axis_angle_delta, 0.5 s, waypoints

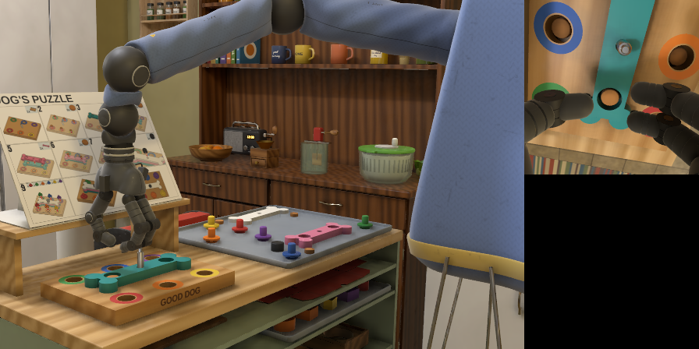R 737 252 985, 1 0 -100, -99 -10 -1, 32, tips 0 -28 158, 15 26 160, -15 26 160. Base. Camera -245 1116 1338, 58 -80 -15, -81 -59 1

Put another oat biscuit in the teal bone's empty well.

position: -0.5 -19.2 0.7; rotation: 0.02 0.03 -1.00 12.2; gripper: 3.1; thumb: 0.0 0.0 0.0; index: 0.0 0.0 0.0; middle: 0.0 0.0 0.0
base: 0.0 0.0 0.0
